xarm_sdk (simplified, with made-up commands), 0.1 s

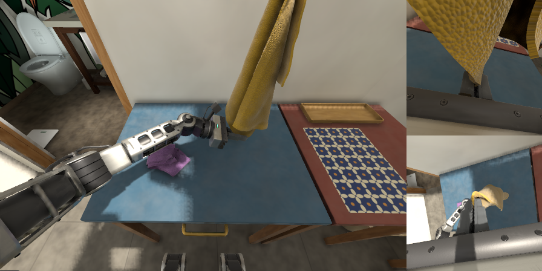R 471 -151 677, 43 24 -87, 5 -97 -24, 4. L 468 -141 199, -1 -96 -29, -100 1 0, 3. Base. Head 0 50. Camera 117 0 623, 64 0 -77, 0 -100 0
right.set_servo_cartesian([470.7, -151.4, 676.9, -164.3, -25.4, -4.1])
right.set_gripper_position(28)
left.set_servo_cartesian([468.0, -141.4, 199.2, -179.9, -73.3, -90.6])
left.set_gripper_position(24)
base.move(0.0, 0.0, 0.0)
head.move(0.1, 49.9)

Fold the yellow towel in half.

right.set_servo_cartesian([470.6, -151.4, 677.1, -164.2, -25.4, -4.2])
right.set_gripper_position(4)
left.set_servo_cartesian([468.0, -141.4, 199.2, -179.6, -73.3, -90.9])
left.set_gripper_position(0)
base.move(-0.1, 0.0, 0.0)
head.move(0.0, 49.9)
